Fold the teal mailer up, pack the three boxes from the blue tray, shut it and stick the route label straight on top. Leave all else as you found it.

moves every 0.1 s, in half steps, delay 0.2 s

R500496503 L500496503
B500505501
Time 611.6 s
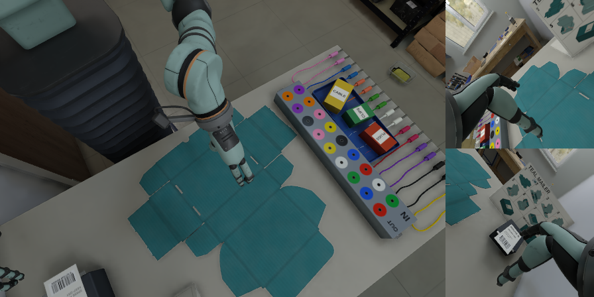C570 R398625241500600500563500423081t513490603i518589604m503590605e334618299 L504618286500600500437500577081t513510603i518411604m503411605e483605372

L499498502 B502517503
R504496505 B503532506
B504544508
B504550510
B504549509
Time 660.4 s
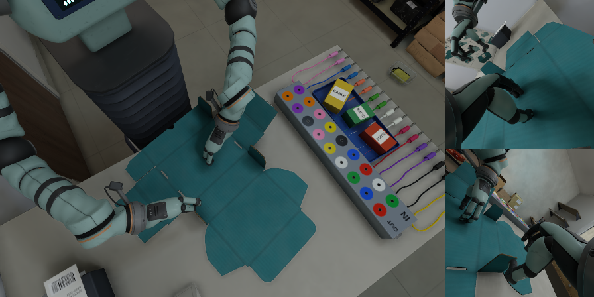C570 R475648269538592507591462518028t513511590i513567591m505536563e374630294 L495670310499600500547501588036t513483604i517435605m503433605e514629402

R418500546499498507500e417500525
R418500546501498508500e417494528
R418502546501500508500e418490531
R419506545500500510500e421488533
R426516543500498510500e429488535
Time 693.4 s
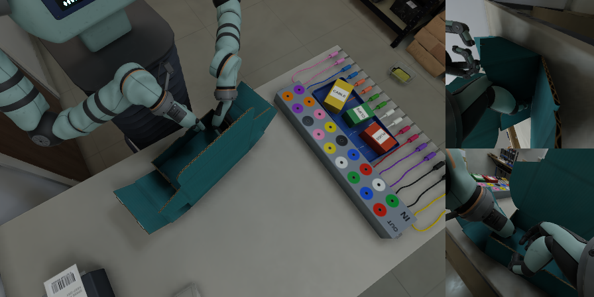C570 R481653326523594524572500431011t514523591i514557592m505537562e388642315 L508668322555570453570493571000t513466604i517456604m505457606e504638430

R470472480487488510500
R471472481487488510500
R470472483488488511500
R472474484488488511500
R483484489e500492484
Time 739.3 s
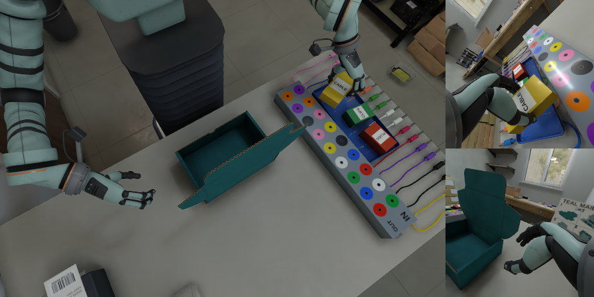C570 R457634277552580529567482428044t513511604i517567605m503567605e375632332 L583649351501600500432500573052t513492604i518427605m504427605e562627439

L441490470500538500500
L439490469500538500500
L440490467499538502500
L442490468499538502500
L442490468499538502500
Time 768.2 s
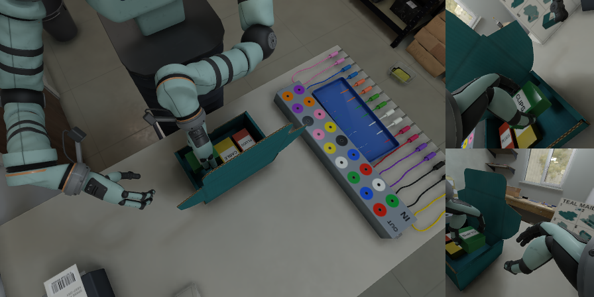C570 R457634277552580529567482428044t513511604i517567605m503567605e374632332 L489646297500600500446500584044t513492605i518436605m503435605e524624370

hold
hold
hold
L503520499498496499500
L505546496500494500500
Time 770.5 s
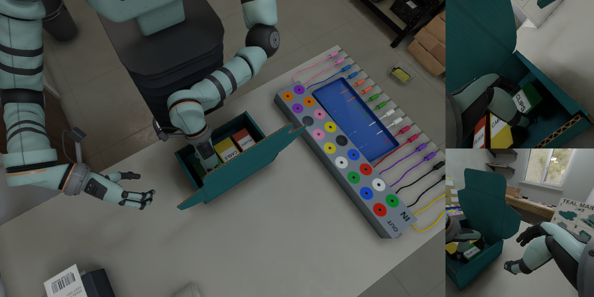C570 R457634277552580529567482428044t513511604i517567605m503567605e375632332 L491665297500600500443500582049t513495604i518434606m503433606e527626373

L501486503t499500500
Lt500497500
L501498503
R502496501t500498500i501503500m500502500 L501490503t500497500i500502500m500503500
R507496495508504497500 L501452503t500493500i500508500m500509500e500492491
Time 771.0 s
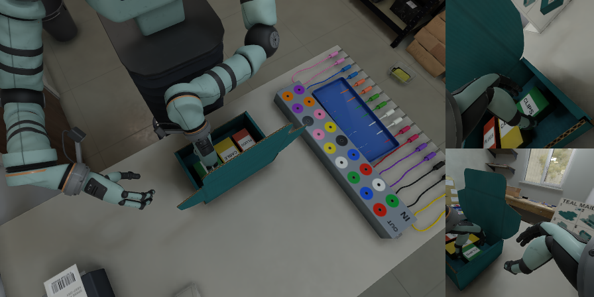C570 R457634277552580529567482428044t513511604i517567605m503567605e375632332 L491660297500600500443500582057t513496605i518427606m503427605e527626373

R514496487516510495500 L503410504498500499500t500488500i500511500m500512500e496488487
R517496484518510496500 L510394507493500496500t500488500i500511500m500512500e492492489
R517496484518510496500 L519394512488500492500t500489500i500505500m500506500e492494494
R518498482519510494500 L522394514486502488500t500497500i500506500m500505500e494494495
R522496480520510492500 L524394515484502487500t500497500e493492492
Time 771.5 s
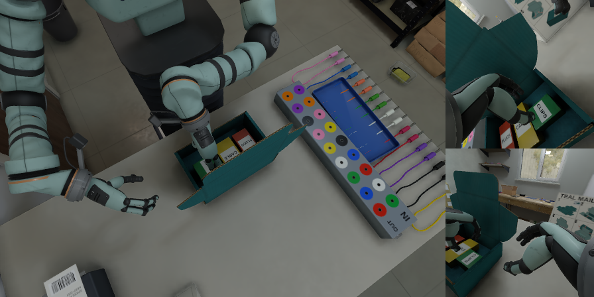C570 R460633274557574535562489423048t513509604i518570605m503569605e378631329 L493642298502600496444504582033t513485605i518438606m503439606e526624371

R525496473518510491500 L528396515483500489500i500503499m500502499e501486485
R531496466518508491500 L528396515483500489500t500490498i500507498m500504499e506478480
R536496460514506491500 L527396514484502487500t500499500i500501500m500500499e500476478
R540494453509504491500 L527398509486502488500t500494499i500504500m500502500e502470474
R540494453507502490500 L527412482494500495500t500503501i500497501m500498501e506452462
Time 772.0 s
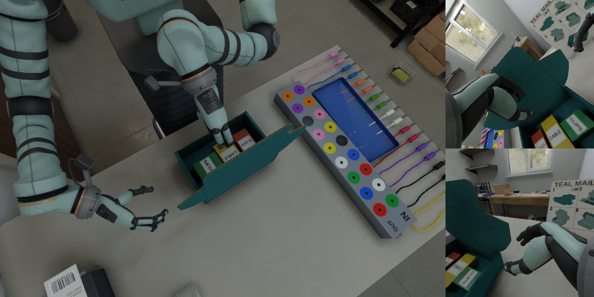C570 R466633267565563543556499417048t513509604i518570605m503569605e384631324 L499616300511598483446520582024t513480604i518443605m503443605e526621368

R542494454505502489500 L526432450507500504500e510432454
R541496451505502489500 L523464424519502512500e527410451
R539496455505500489500 L519490415525500517500m500499500e545394456
R524496474 L514496446516498513500e536424474
Le515474492
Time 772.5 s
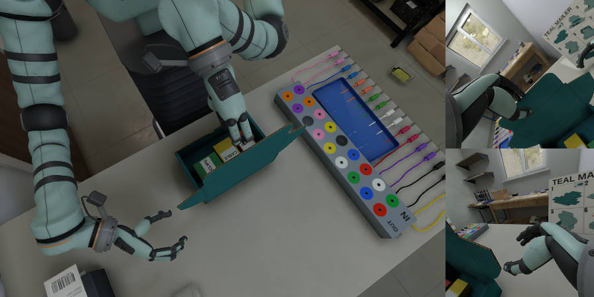C570 R478632252572552547555501416048t513509604i518570605m503569605e401626313 L506596288509599487447516583024t513479605i518443605m503442606e531600355

L502496505
hold
hold
hold
hold
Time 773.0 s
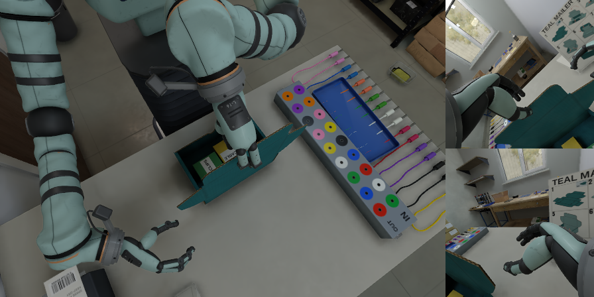C570 R480632250572550547554500416048t513509604i518570605m503569605e402625312 L507596284506599491446510583024t513479605i518442605m503442605e532596354

R503498499
R504496502 L503498504
hold
hold
hold
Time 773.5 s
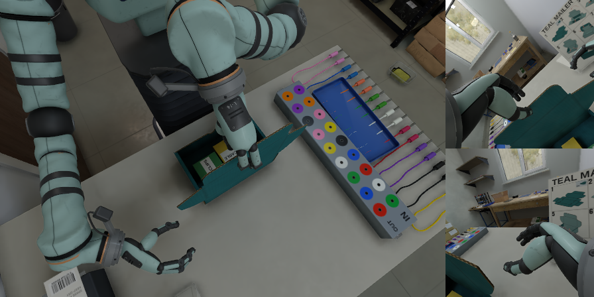C570 R481632249572550547554500416048t513509604i518570605m503569605e402625312 L508596283506599491446510583024t513479605i518442605m503442605e533597354

hold
L499524506507502504500t500494500i500505500m500506500e515498506
L499552511512502508500e531496509
R501496503 L502554510512500508500t500494500i500505500e531494509
L503548504510500507500t500494500i500506500m500506500e524492506
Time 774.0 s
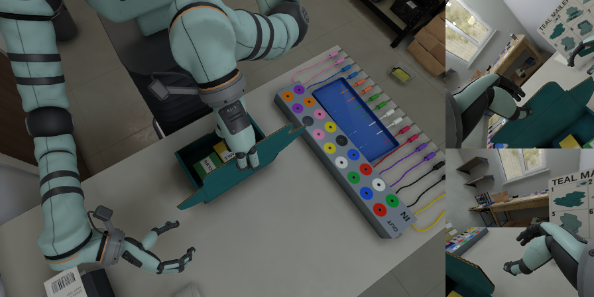C570 R480632249572550547554500416048t513509604i518570605m503569605e402625312 L507603284503600496446505584017t513476605i518445605m503446606e536596355

L502544501510500507500t500495500i500505500m500505500e519490503
L501542503510500507500t500497499i500502499m500502499e516492504
L501538503t500492497i500505498m500503498e515494506
L501534503t500499500i500502500m500501500e509502505
L503532504i500501501
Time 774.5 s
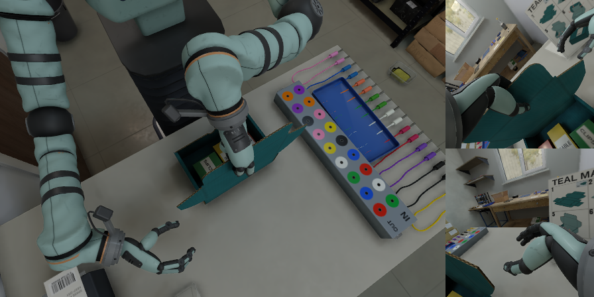C570 R480632249572551547554500416048t513509604i518570605m503569605e402625312 L507616284497600504446495584005t513469604i518451605m503451605e542595357

L502530505t500503501i500498501m500499501
L500522504t500501500i500500501m500501500
Li500501500m500501500
Lt500499500i500501500
hold
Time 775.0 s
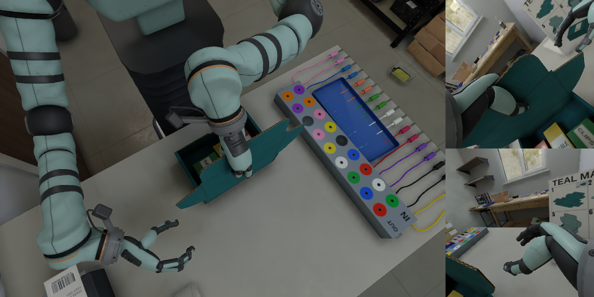C570 R480632250572551547554500416048t513509604i518570605m503569605e402625312 L507620285497600504446495584005t513470604i518452606m503453605e542596358

R504498500
R517498511 Lm500499500
R528498521
R532498525 Lt499498500
R531496527
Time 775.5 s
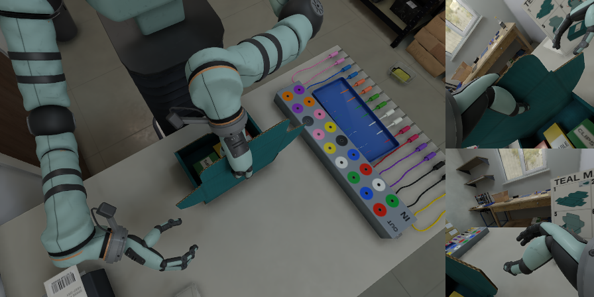C570 R483632252572551547554500416048t513509604i518570605m503569605e403626313 L507620284497600504446495584005t513470605i518453606m503452605e542596358

R509496527
R488500528e485518521
R481498528 Lt500499499
R485498530
R489498535
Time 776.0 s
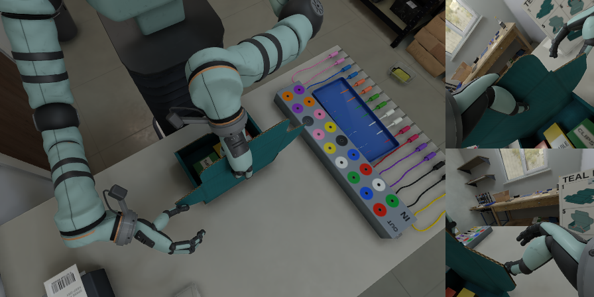C570 R484632259572551547554500416048t513509604i518570605m503569605e401630317 L507620284497600504446495584004t512469605i518453606m503452605e542596358

R496498538
R502498539 Lt501498499
R509500539
R517500538t502496501 L504514502
R525498535
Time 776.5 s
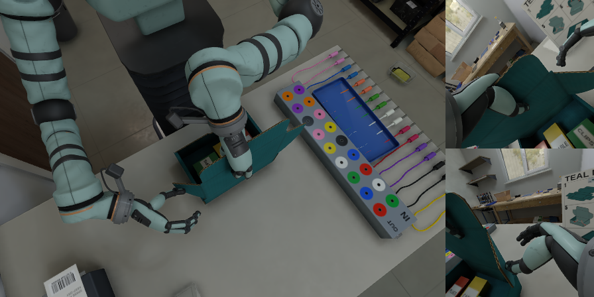C570 R483632269572551547554500416045t512512604i518570605m503569605e396634323 L507620284497600504446495584005t512469604i518453606m503452605e542596358

R531498532t502495501
R532498525e520512513
R522498514t502496500e518508509 Lt500497500
R511498505e505502503
hold
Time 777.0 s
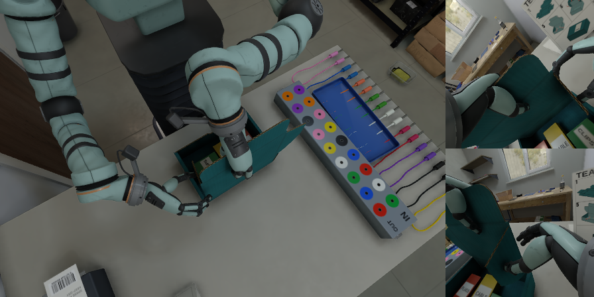C570 R489632276572551547554500416049t512508605i518570605m503569605e399637327 L507620284497600504446495584004t513469604i518453606m503452605e542596358

hold
Rt502500500
Rt501501500i500497500m500497500
R507498504t501504500i500495500m500495500
R512498508
R513498509t500504500i500495500m500495500
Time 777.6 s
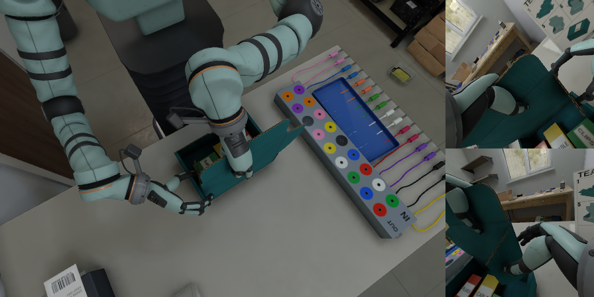C570 R489632276572551547555500416049t512507605i518569605m503568605e400637327 L507620284497600504446495584004t513468605i518453606m503452605e542596358

R512500508500502500500t500504500i500495500m500495500
R512498508t500504500m500495500
R513498509t501505500i500496500m500495500 Lt500499500
R514500507t501505500i500496500m500495500
R514500507t501499500i500496500m500501500
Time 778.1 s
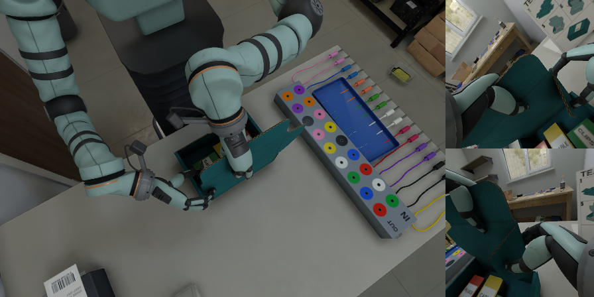C570 R492632279573550547554500416036t512512605i518561605m503561605e401637328 L507620284497600504446495584003t513468604i518453606m503452605e542596358

R515500506i500496500m500501500
R515498506t501503500i500499500m500498500
R516498504t502509499i500498499m500496499 Lt501499499
R516498504t502510499
R515498501i500497499m500497499
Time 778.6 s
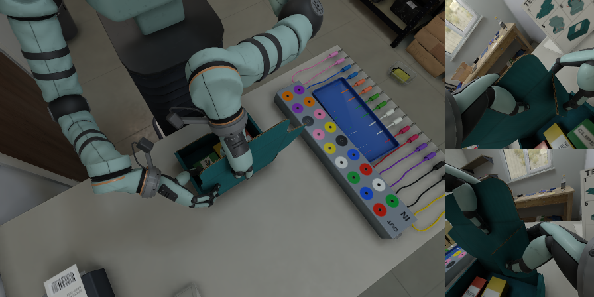C570 R495632280573551547554500416032t511514604i518558605m503559605e403637327 L507620284497600504446495584004t513469605i518453606m503452605e542596358

R513498500m500498500 L501514503
R509498500t501504499i500497500m500498500 Lt500501500
Rm500498500
Rt501505500i499497500m500498500
Rt501506500i499497500m500497500
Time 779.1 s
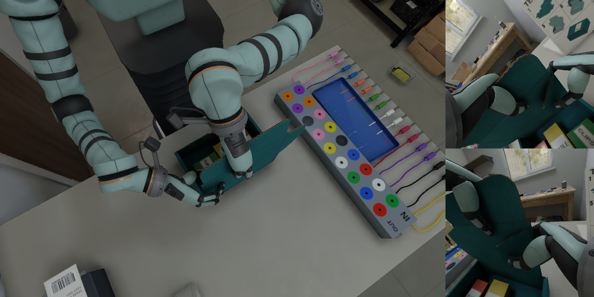C570 R498632280573550547554500416020t512522603i518554604m503555605e405637327 L507620284497600504446495584003t513468604i518452606m503452605e542596358

Rt501507499i500496499
Rt501508498i500494499m500496499 L502498501t500500501
Rt501509498i500493499m500495499
Rt501509498i500494499m500495499 Lt499500501
Rt501510497i500493498m500495499
